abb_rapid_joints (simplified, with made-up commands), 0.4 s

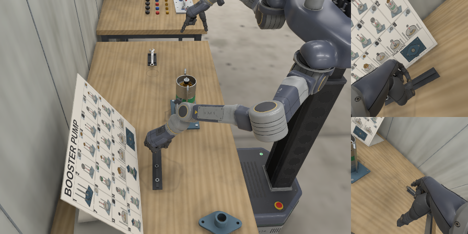R joints 88 82 -61 121 82 -85 25, 397 -319 253, 0 0 -100, 100 9 0, 72, tips 15 -12 123, 15 105 124, 6 43 74, -10 40 66, -21 39 60. L joints 44 92 -118 86 55 -40 68, 589 230 40, 0 0 -100, -100 -3 0, 1, tips 18 -34 105, 19 -58 108, 7 -44 64, -10 -41 57, -22 -41 52. Torso joints 550. Base. Camera 588 984 959, -6 -71 -70, -100 7 2
T_ROB_R: MoveAbsJ [88.3,82.5,-61.4,121.4,82.0,-84.7,24.9], v10, fine, tool0;
T_ROB_R: g_MoveTo 71.8;
T_ROB_R: Set_thumb [15.0,-12.5,122.9];
T_ROB_R: Set_index [15.2,105.4,123.8];
T_ROB_R: Set_middle [5.7,43.4,74.4];
T_ROB_R: Set_ring [-9.7,40.3,66.2];
T_ROB_R: Set_little [-21.4,39.1,60.0];
T_ROB_L: MoveAbsJ [43.9,91.6,-117.7,85.9,55.0,-40.1,67.9], v10, fine, tool0;
T_ROB_L: g_MoveTo 1.5;
T_ROB_L: Set_thumb [17.7,-34.5,105.4];
T_ROB_L: Set_index [18.5,-57.5,107.7];
T_ROB_L: Set_middle [6.8,-44.3,63.6];
T_ROB_L: Set_ring [-9.9,-41.2,57.3];
T_ROB_L: Set_little [-21.6,-40.9,51.7];
Set_torso [549.8];
Set_base [0.0,0.0,0.0];

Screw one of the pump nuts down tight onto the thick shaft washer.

T_ROB_R: MoveAbsJ [88.3,82.4,-61.5,121.4,81.9,-84.7,24.9], v10, fine, tool0;
T_ROB_R: Set_thumb [14.9,-12.5,122.9];
T_ROB_R: Set_index [15.3,105.6,123.8];
T_ROB_R: Set_middle [5.7,43.3,74.4];
T_ROB_R: Set_ring [-9.8,40.6,66.3];
T_ROB_R: Set_little [-21.1,38.3,59.6];
T_ROB_L: MoveAbsJ [36.4,100.2,-109.7,96.6,58.6,-64.3,91.0], v300, fine, tool0;
T_ROB_L: g_MoveTo 0.0;
T_ROB_L: Set_thumb [18.1,-38.0,103.4];
T_ROB_L: Set_index [19.6,-51.6,104.8];
T_ROB_L: Set_middle [6.8,-44.3,63.5];
T_ROB_L: Set_ring [-10.4,-41.6,56.9];
T_ROB_L: Set_little [-21.2,-40.9,51.6];
Set_base [0.1,0.0,0.0];
